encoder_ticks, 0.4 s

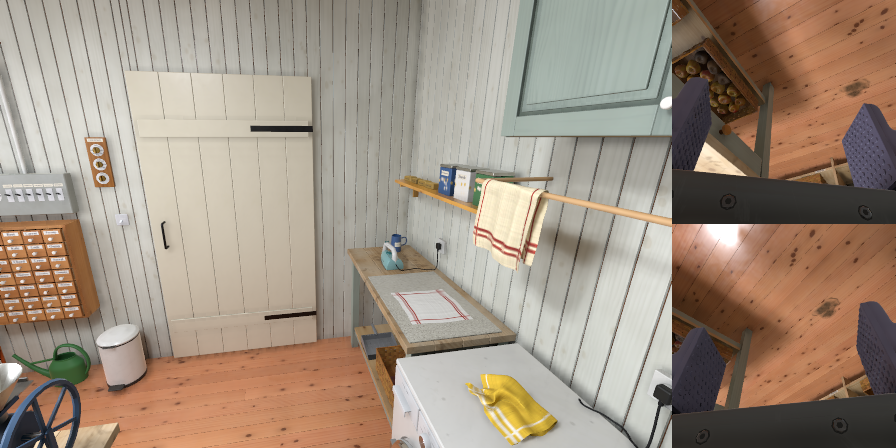R joints 57 16 -77 99 59 -98 78, 448 4 1019, 0 0 -100, 0 -100 0, 94. L joints -13 59 4 122 59 -97 25, 334 443 1021, 0 0 -100, 0 -100 0, 94. Torso joints 503. Base. Head 29 16. Camera 242 45 1701, 84 46 -28, 48 -88 0
2694,2228,1174,3177,2718,938,2930,94,1905,2718,2094,3431,2719,940,2331,94,503,0,0,2048,2373,2229

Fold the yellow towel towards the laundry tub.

2695,2228,1175,3177,2718,939,2930,94,1908,2718,2092,3430,2718,939,2332,94,503,79,-99,2174,2373,2229
